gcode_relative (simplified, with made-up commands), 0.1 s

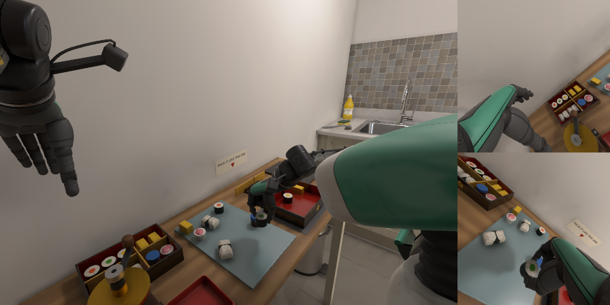R 477 -105 89, -1 0 -100, 99 11 -1, 17, tips 15 24 124, 15 70 125, 6 43 69, -10 41 61, -22 39 56. L 541 302 348, 1 0 -100, -100 0 -1, 96, tips 15 12 123, 21 -106 124, 4 -106 125, -13 -107 122, -28 -104 102. Camera 130 309 488, 71 -61 -34, -66 -75 -5

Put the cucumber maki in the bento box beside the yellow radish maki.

T1 G91 G1 X5.2 Y-20.9 Z0.8 A0.0 B0.0 C0.0 S2.6
